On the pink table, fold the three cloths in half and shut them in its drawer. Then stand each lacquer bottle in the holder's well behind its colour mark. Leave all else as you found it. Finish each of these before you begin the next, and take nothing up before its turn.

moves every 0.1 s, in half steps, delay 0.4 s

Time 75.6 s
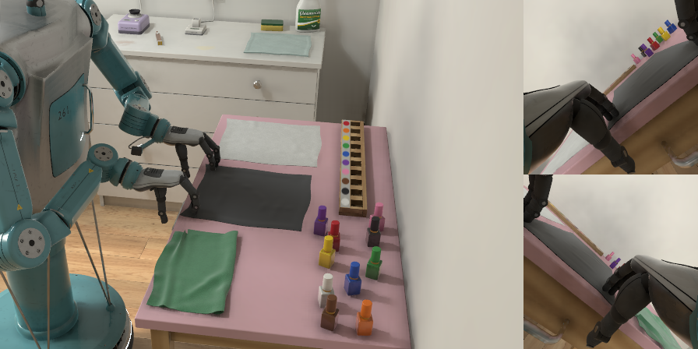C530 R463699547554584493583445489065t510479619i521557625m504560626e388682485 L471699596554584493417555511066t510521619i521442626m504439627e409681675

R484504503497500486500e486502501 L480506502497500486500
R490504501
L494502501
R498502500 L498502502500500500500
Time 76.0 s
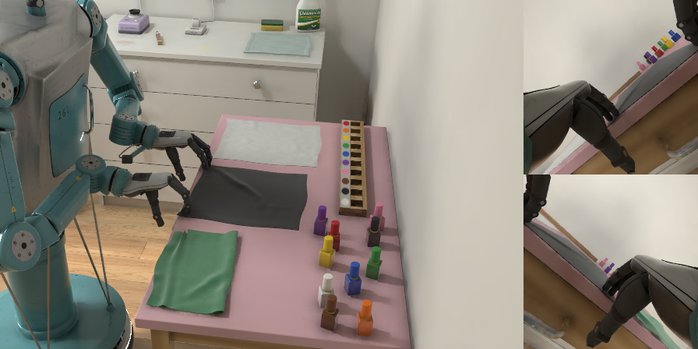C530 R459700547565575492575434490065t510479619i521558626m504559626e384682484 L466700597565575492425566510066t510521619i521441626m504440627e404682676

hold
L498502500
R500500500
R500494500502500504500 L498494498502500504500
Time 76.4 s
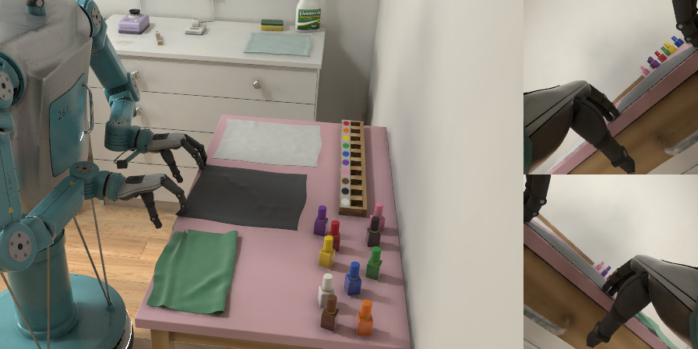C530 R457700548570571491570429491065t510479619i521558626m504559626e382682484 L464700597570571491430571509066t510521619i521441626m504440626e402682677

R502486500501500508500 L501486494501500510500
R508480499502502518500 L507480495502500518500e521500492
R514478497503502528500 L514480497503500528500e531498489
R526482496505500535500 L526482496505500535500e540496481
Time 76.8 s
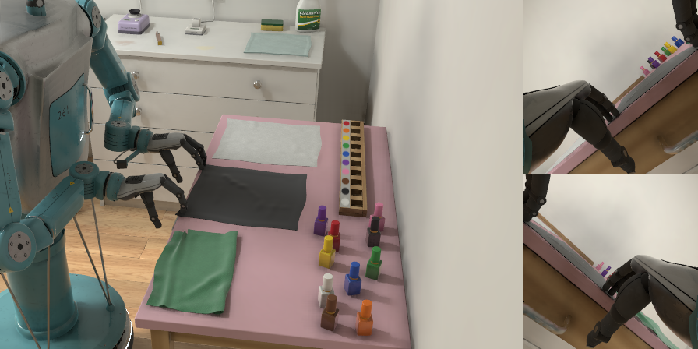C530 R457700548570571491571430491065t510479619i521558626m504559626e382682484 L464700597570571491430571509066t510521619i521441626m504440626e401682677

R537486495505500537500 L537486495505500537500e548496476
R543492494505500535500 L547492494505500535500e555494473
R543498496505500533500 L551498493505500533500e553492471
R539504495504500524500 L543504492502500524500e540490478
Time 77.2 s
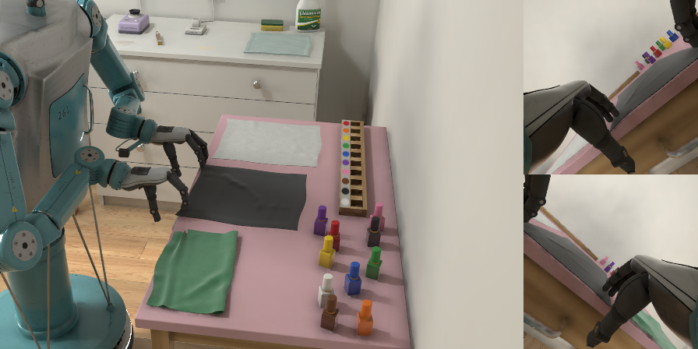C530 R459697547557581492581442489063t510479619i521557625m504557625e384682485 L465697596558581492419558510064t510521619i521443626m504443625e405682676

R530510497503500514500 L531512495501500514500
R516514497 L518516500
R506514499 L506514501
R500512500 L500510500500500500500
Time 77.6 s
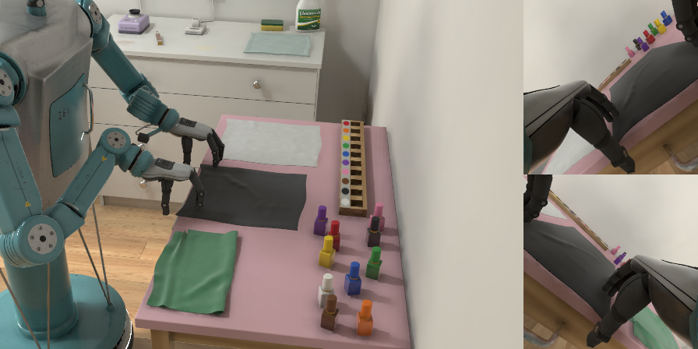C530 R467696546536593495592464487063t510479619i521557625m504557625e395680487 L474696595536593496408537512064t510521619i521443626m504443625e416681670

R498508500 L498508500
R494508501498498498500 L494508501500500498500
R490508501499498494500 L488508501499500494500
R486508503499500490500 L484510503499500490500
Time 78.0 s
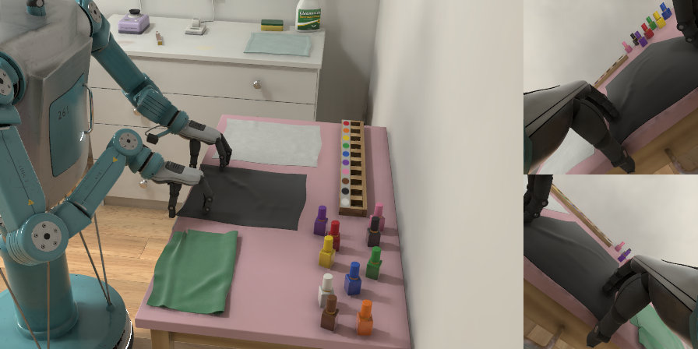C530 R470698546532595496594467487063t510479619i521557625m504557625e397680488 L477698595533594496406533512064t510521619i521443626m504443625e419680668

R482510502499502486500 L480510504499500488500
R480510502497500484500 L476510504499500486500
R476510504497500484500 L474510504497500484500
R476508504497500484500 L472510503498500482500
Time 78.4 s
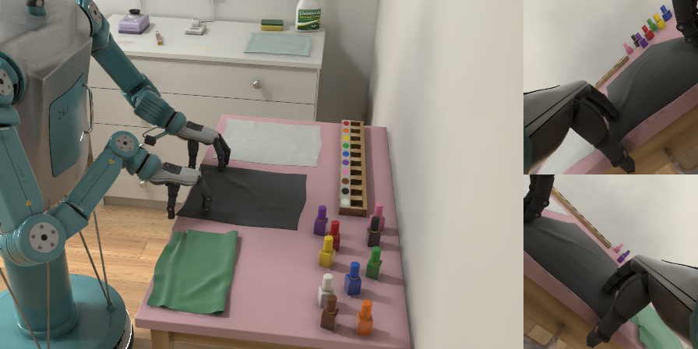C530 R469699546535593495593465488064t510479619i521557625m504559626e396680488 L476699595535593495407536512065t510521619i521443626m504441626e417680669

R476508504499500486500 L474510504497500484500
R484506503499500490500e487500493 L482508502
L490506499500500498500
L496506500500500500500
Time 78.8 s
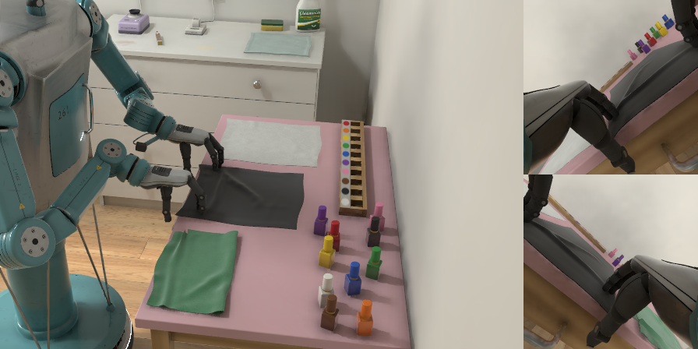C530 R466699547548588494587452489066t510479619i521558625m504563627e391681487 L472699595547588494413548511067t510521619i521442626m503437627e412681672

hold
hold
R492506501500500496500 L490506501500500496500
R486506501499500492500 L484508501499500492500
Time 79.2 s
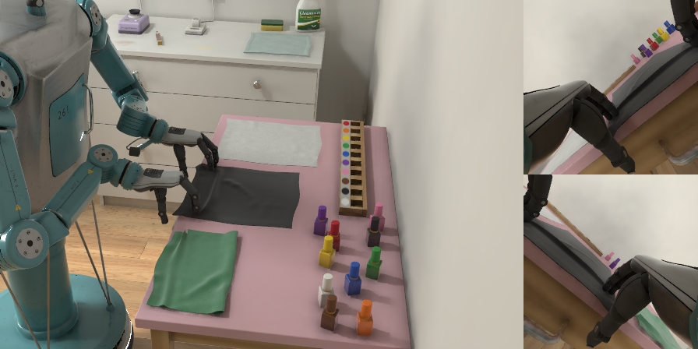C530 R463700547553584493584446489066t510479619i521558625m504562627e388682486 L470699596553585493416553511067t510521619i521441626m503437627e408682673

R480506502499500488500 L480508502497500488500
R480508502499500486500 L480508502497500488500
R480508502499500486500 L480508502499500486500
R480508502497500486500 L480508502499500486500
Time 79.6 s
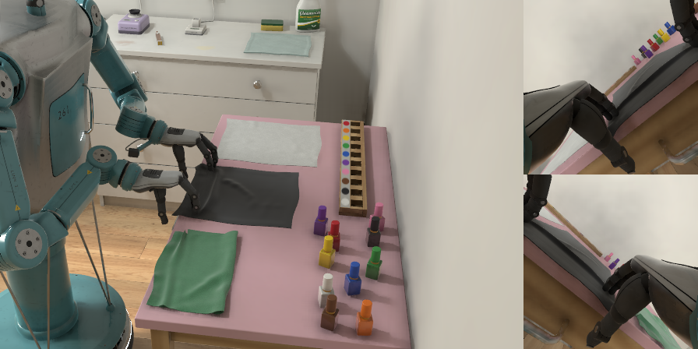C530 R463700547555583493582444489066t510479619i521558625m504562627e387682486 L469700596555583493418556511067t510521619i521441626m503438627e407682674

R480506502497500488500 L480508502499500488500
R482506502499500490500 L480508502499500488500
R486506503499500492500 L484506501499502490500e493498507
R490504503499500494500 L488506501499502494500
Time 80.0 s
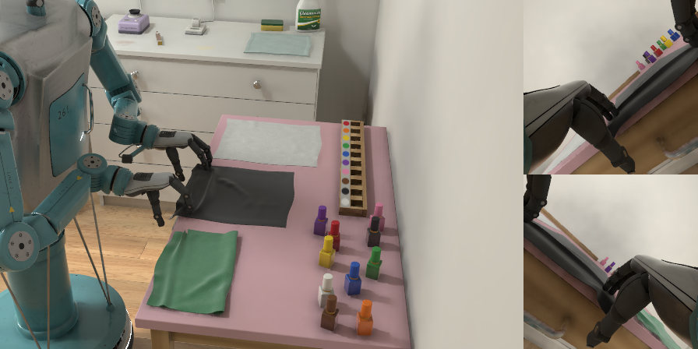C530 R460700547563578492577437490066t510479619i521558626m504561627e383683485 L467700596562578492423563510067t510521619i521441626m503438627e403683675

R494504503500500496500
R496504502
L496504500
hold
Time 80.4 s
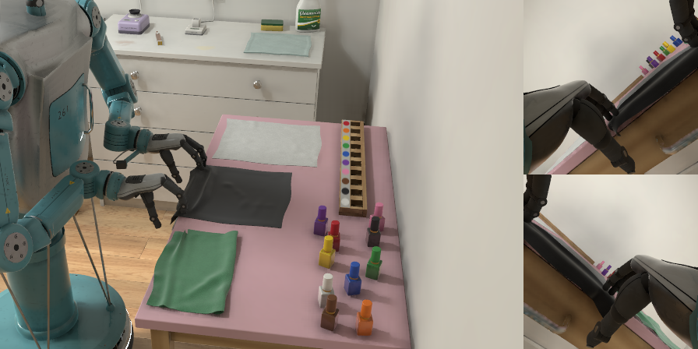C530 R457700548569571491571430491066t510479619i521559626m504561627e380683485 L463700597570571491430570510067t510521619i521441626m504439627e400683676

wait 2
R494498501498500496500t505515505i500511500m500498499 L494498499498500496500t505484506i500489500
R490494503499500492500t505522506i500517500 L490494501499500492500t505478505i500483499
R490492501499500486500t504524504m500498499 L490494501497500486500t504477504
R492496499497500484500t502516501 L490496501497500484500t502485501
R490502499498500482500t501511500 L490502499498500482500t501489500
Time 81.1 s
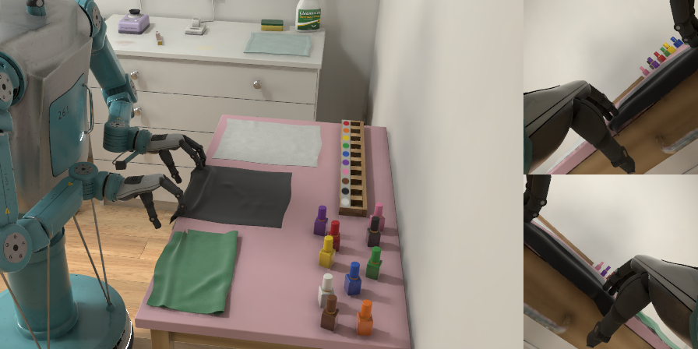C530 R457700548571570491570429491065t510480619i521559626m504560626e379683485 L463700597571570491430571509066t510521619i521441626m504440627e400683676

R490504501498500480500t500511500 L490504501498500480500t500488500
R490506499498500480500t500510500m500511500 L490508501498500480500t500499500i500501500m500501500
R490508499498500480500m500519500e502500500 L490508501496500480500t500492500i499500500m500484500
R492510497496500478500t500504500 L492508499496500478500
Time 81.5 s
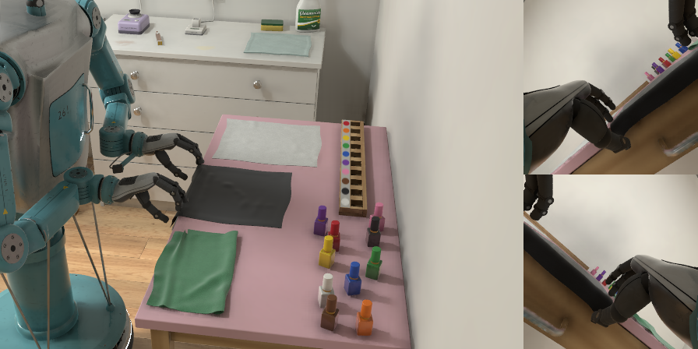C530 R455699548577562489562422492046t515506624i522576626m504558625e378684485 L461699597577562490438578508047t515495625i521424625m504443625e398683677

R494510497496500476500m500509500 L494508499496500476500m500484500
R496512496498500478500 L498510500498500478500
R498514496498500480500 L500510500498500478500i501500500
R500514496498500480500 L502510500498500480500
